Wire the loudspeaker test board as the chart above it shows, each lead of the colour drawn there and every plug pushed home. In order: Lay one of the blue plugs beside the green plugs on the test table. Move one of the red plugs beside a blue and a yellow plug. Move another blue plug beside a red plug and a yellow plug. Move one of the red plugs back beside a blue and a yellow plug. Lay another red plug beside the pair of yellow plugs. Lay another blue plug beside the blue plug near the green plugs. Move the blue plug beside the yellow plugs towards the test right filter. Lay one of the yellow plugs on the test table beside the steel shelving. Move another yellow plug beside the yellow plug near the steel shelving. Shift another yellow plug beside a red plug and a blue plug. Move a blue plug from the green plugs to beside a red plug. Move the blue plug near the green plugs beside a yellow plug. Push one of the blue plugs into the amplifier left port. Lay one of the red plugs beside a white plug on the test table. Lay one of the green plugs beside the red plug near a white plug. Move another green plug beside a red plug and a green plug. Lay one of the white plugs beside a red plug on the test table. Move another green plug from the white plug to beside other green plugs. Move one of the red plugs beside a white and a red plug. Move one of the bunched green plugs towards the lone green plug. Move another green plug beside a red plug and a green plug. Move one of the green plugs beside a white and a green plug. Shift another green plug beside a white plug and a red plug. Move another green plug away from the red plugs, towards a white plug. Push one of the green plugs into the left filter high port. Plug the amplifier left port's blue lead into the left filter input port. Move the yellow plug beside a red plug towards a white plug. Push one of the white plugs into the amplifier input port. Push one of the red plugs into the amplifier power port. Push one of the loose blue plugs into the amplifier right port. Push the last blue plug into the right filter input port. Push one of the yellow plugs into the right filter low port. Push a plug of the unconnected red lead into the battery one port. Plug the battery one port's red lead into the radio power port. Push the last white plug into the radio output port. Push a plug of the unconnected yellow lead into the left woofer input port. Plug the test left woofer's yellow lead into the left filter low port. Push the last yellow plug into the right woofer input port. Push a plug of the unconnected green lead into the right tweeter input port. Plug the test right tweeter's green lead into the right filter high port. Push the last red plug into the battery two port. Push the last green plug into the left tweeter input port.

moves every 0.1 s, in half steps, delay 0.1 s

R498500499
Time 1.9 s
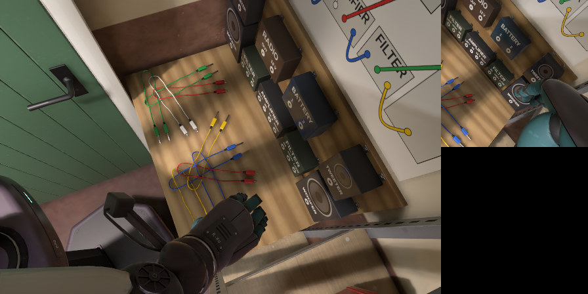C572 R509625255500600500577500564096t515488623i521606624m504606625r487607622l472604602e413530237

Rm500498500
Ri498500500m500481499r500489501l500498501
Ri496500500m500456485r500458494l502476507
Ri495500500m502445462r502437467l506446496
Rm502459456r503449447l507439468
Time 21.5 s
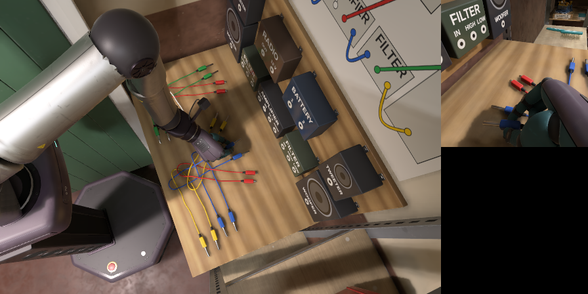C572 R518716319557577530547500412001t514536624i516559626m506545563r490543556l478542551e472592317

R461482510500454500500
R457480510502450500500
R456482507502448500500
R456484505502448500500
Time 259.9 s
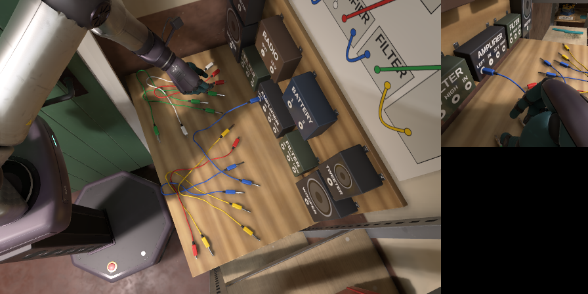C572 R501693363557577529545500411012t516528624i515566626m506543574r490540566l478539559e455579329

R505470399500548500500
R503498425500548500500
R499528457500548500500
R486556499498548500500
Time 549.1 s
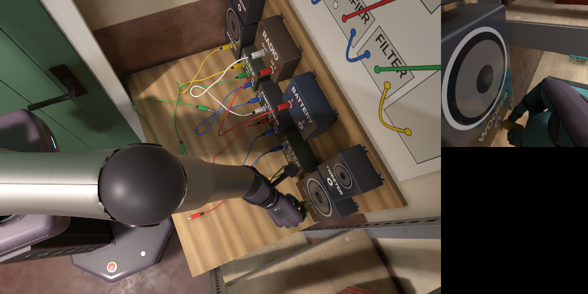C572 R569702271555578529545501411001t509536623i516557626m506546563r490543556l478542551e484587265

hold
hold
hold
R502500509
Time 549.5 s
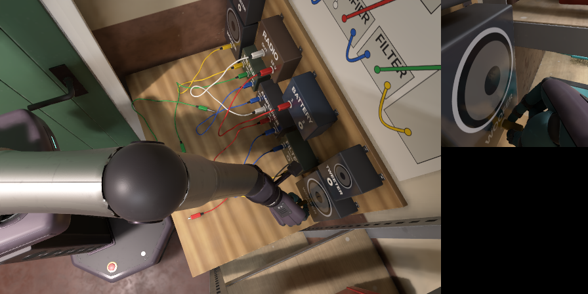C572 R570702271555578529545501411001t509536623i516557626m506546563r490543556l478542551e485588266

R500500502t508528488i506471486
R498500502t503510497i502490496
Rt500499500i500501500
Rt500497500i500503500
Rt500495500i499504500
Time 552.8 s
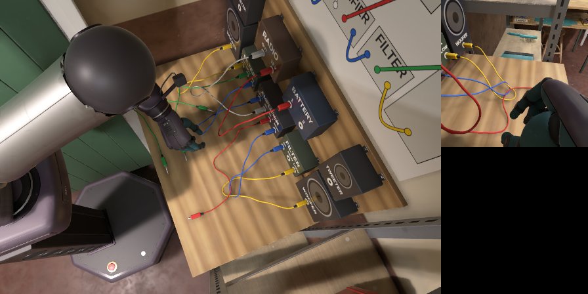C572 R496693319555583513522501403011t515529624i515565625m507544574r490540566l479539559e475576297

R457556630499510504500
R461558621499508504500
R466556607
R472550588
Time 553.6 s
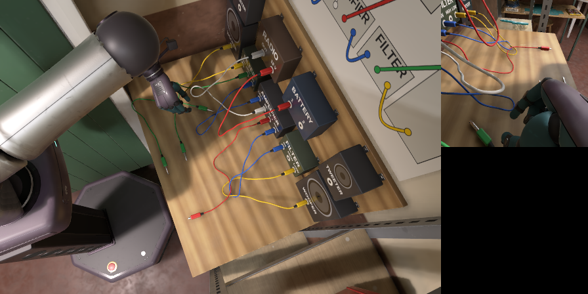C572 R485708352553584508515500401011t515529624i515565625m507544574r490540566l479539559e470599323

hold
hold
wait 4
R501496496
hold
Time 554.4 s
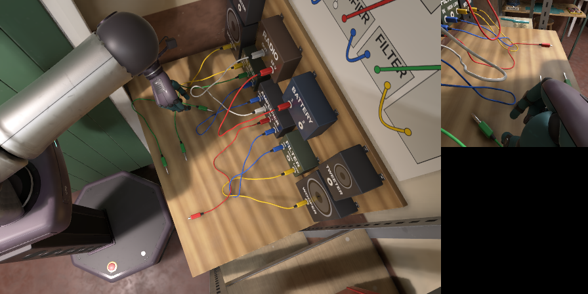C572 R485710354553584508515500401011t515529624i515565625m507544574r490540566l479539559e469601324

hold
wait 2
R506504499500502500500t501498500i500501500
R514510501500504500500t501497500i500503500
R527522506500508500500t500497500
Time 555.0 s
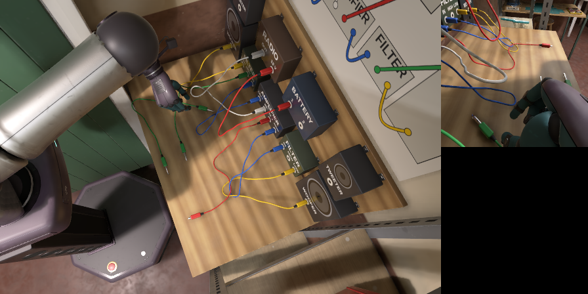C572 R485709354553584508515500401011t515528624i515565625m507544574r490540566l479539559e469600324

R539532508500510500500
R545538509500510498500
R543542509500510498500
R533540507
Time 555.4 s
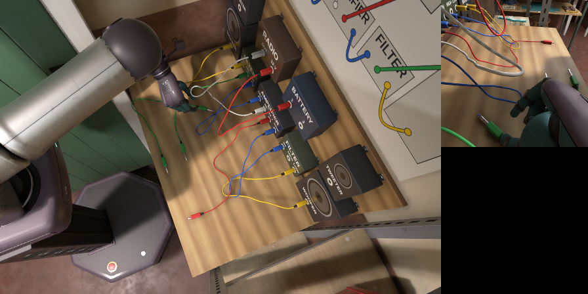C572 R490714355554584506510500401015t515526624i515568625m506544574r490540566l479539559e470605324

R524536503
R514532501502502500500
R507526497
R502520498
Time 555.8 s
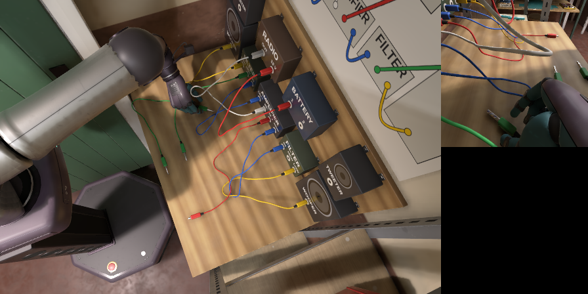C572 R495720356554584504507500400015t515526624i515568625m506544574r490540566l479539559e470612325

R500512498500500500500
hold
hold
Rt500505500i500496500
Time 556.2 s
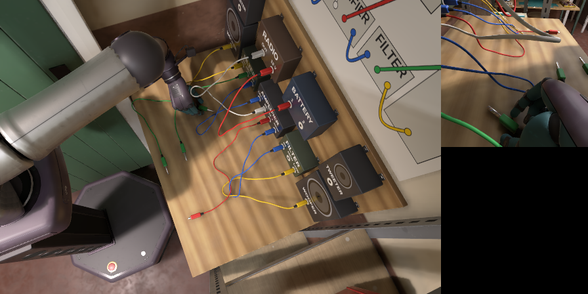C572 R495722356554584504507501400015t515526624i515568625m506544574r490540566l479539559e470614326

hold
Ri500496500
Rt499504500i500495500
Rt499503500
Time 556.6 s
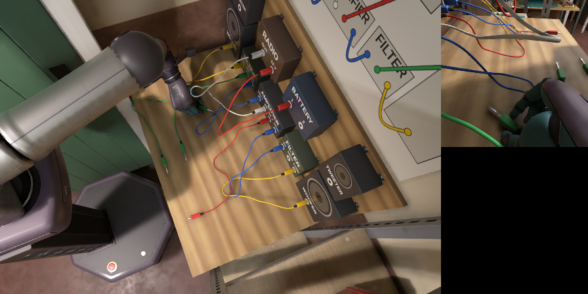C572 R495722356554584504507500400009t516530624i515565625m506544574r490540566l479539559e470614326

R498502498t499503500i500495500
Rt499504500i500494500
Rt499504500i500494500
Rt500505500i501493500
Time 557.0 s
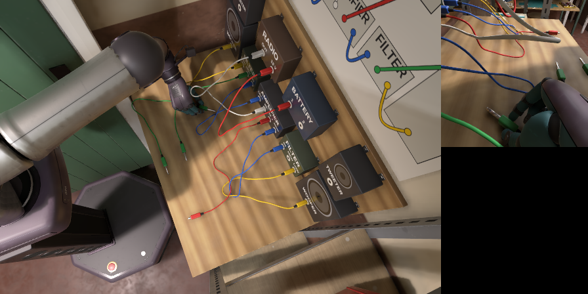C572 R495722356554584504507500400004t516533625i515561626m506544574r490540566l479539559e470614326

Rt500504499i501493498
Rt501512496i503486495m500500498r500500498l500501498
Rt502520492i504479490m500500497r500500497l501500497
Rt501521492i503479491m500500497l501501497
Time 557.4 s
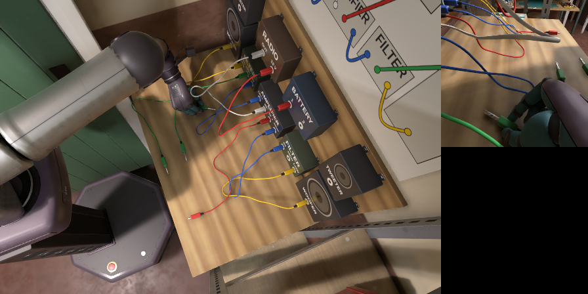C572 R495722356554584504507500400001t516534624i517558626m506544573r490540565l478539558e470614326

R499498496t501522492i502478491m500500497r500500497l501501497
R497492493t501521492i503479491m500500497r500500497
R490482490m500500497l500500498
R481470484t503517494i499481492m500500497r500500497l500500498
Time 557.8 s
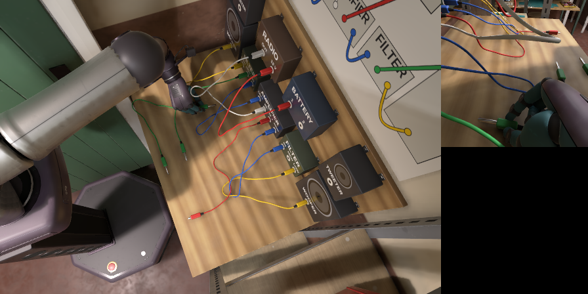C572 R495722356554584504507500400000t513536624i520557626m507544569r490540561l479540555e470614326

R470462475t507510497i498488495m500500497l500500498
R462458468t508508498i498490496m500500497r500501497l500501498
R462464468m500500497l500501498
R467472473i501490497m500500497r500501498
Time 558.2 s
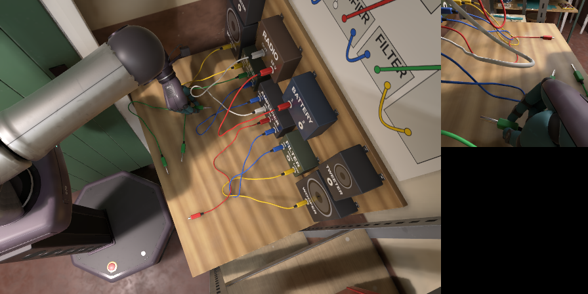C572 R491717353554584504507500400001t516535624i516558626m507544565r490541558l479541552e471608324

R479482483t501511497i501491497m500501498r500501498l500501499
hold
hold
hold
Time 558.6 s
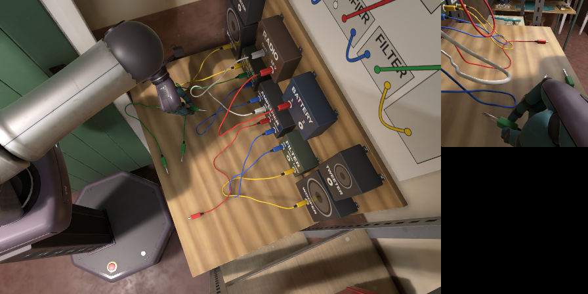C572 R488714350554584504507500400002t517535624i516558626m507545563r490542556l478542551e471604323

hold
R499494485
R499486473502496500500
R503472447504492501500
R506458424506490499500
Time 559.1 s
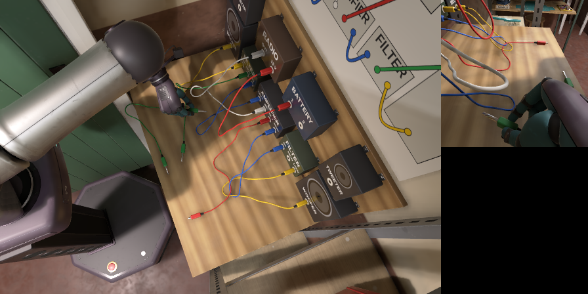C572 R488713348554584505508501400002t517535624i516558626m507545563r490542556l478542551e471603322

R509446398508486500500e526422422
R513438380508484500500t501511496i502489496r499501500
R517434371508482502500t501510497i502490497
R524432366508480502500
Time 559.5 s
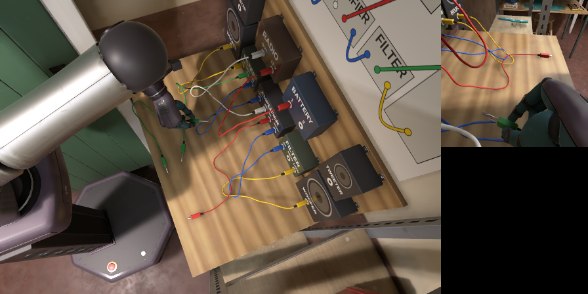C572 R489705334553584513516505401002t517535624i516558626m507545563r490542556l478542551e475592312

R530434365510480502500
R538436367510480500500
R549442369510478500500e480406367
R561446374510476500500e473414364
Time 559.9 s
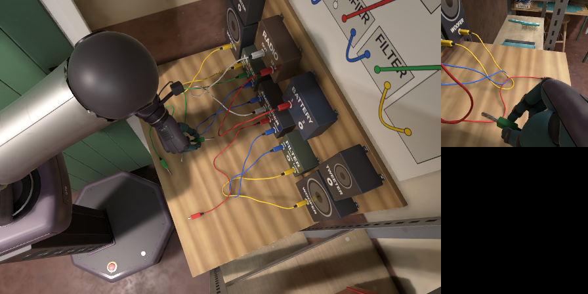C572 R495695314551583523526510404002t517535624i516558626m507545563r490543556l478542551e476576294

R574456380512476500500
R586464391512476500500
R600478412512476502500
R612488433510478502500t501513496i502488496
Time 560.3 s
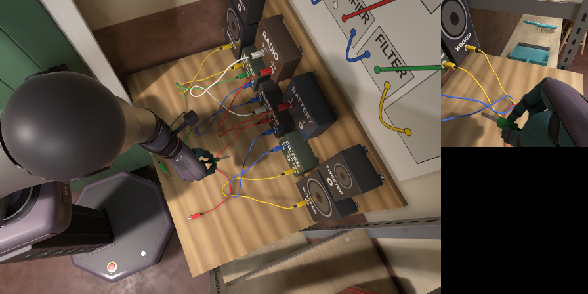C572 R506688297547581534538516409002t517535624i516558626m507545563r490543556l478542551e471564273

R624504462508482500500t501515495i502486495
R631516486506486499500t501517494i502483494
R629528508504490499500t502518493i502481492
R622534521504492499500t502520492i503479491
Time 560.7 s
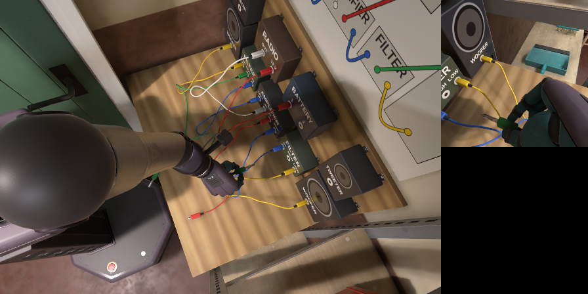C572 R526689291543580542547521414001t516535624i516558626m507545563r490543556l478542551e470563263

R603536527t503521492
R582536527
R557528522500500500500
R536520514
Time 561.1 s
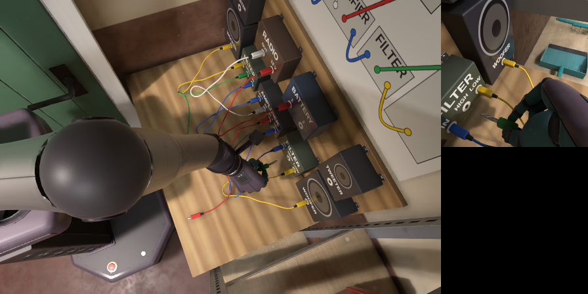C572 R542695295541579545549522416001t516535624i516558626m507545563r490543556l478542551e476571265

R519512508t502518493i503482493
Rt502512496i502488496r500501499
Rt501510497i501491497
hold
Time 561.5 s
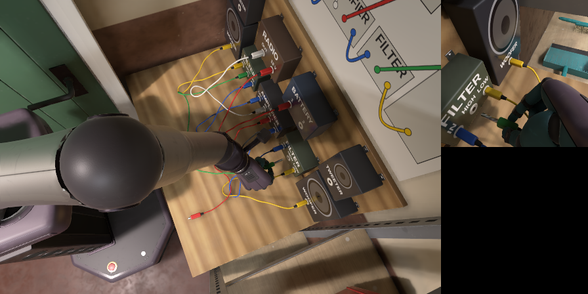C572 R545697297541580544549522416001t516535624i516558626m507545563r490543556l478542551e478574268

hold
Ri502490497
hold
hold
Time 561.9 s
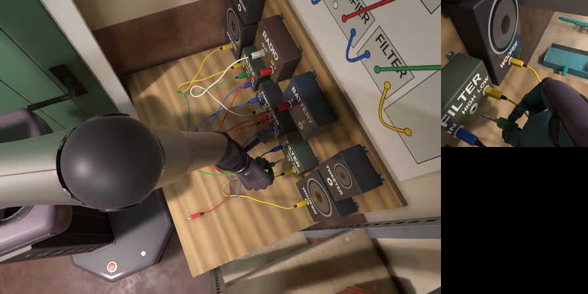C572 R546697297541580544549522415002t516535624i516558626m507545563r490543556l478542551e478574268

R496498499
hold
hold
hold
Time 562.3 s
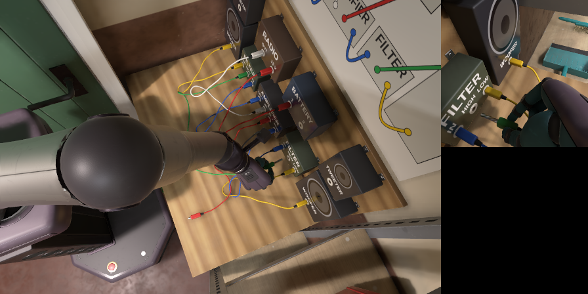C572 R545697297541580544549522415002t516535624i516558626m507545563r490543556l478542551e478574268

hold
hold
hold
hold
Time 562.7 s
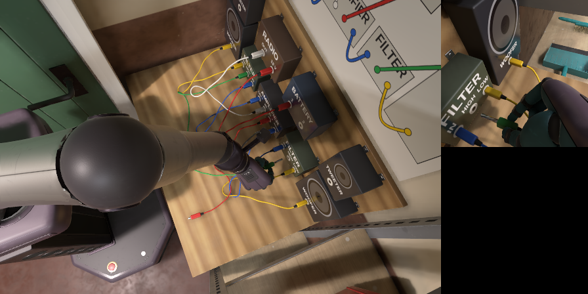C572 R545697297541579544549522415002t516535624i516558626m507545563r490543556l478542551e478574268

hold
hold
hold
hold
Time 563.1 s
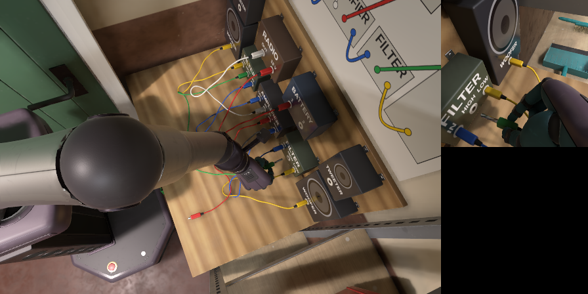C572 R545697297541580544549522415002t516535624i516558626m507545563r490543556l478542551e478574268

hold
hold
hold
hold
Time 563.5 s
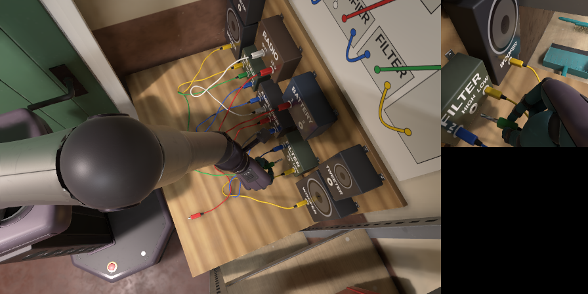C572 R545697297541580544549522415002t516535624i516558626m507545563r490543556l478542551e478574268

hold
hold
hold
hold
